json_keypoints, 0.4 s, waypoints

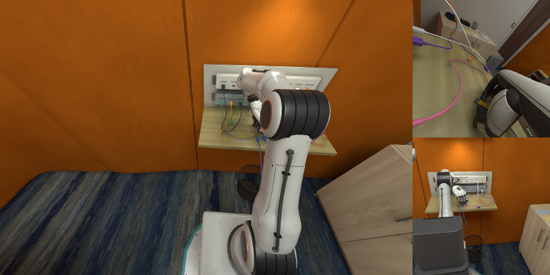R 573 -110 876, 1 -5 -100, -71 -70 3, 1, tips 24 49 153, 26 81 155, 9 62 92, -14 58 82, -31 58 74. Base. Camera 20 162 1418, 67 4 -74, 7 -100 0
{"arm": {"points": [572.2, -103.3, 996.0, 580.5, -102.5, 875.8, 565.9, -117.0, 876.5], "thumb": [24.5, 49.5, 153.4], "index": [25.9, 80.5, 155.4], "middle": [9.3, 62.1, 91.7], "ring": [-13.9, 58.4, 81.7], "little": [-30.7, 58.3, 74.1]}, "base": [0.0, 0.0, 0.000]}

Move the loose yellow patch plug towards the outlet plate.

{"arm": {"points": [573.0, -117.9, 1005.0, 580.7, -117.3, 884.9, 566.4, -131.6, 885.6], "thumb": [25.5, 56.7, 150.4], "index": [26.9, 73.8, 152.5], "middle": [9.3, 63.7, 89.3], "ring": [-14.8, 60.5, 79.2], "little": [-30.3, 58.6, 73.2]}, "base": [0.1, 0.1, 0.000]}
